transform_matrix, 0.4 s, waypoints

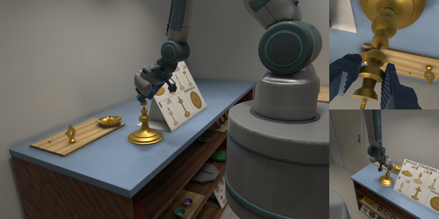R 557 25 179, 67 4 -74, -6 100 0, 32. Base. Camera -176 711 439, 64 -71 -30, -75 -66 -3
matrix: -0.737 -0.061 0.673 0.557 -0.044 0.998 0.043 0.025 -0.674 0.002 -0.739 0.179; gripper: 0.032
base: 0.000 0.000 0.000

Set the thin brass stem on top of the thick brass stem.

matrix: -0.736 -0.061 0.674 0.555 -0.044 0.998 0.042 0.025 -0.675 0.001 -0.738 0.175; gripper: 0.000
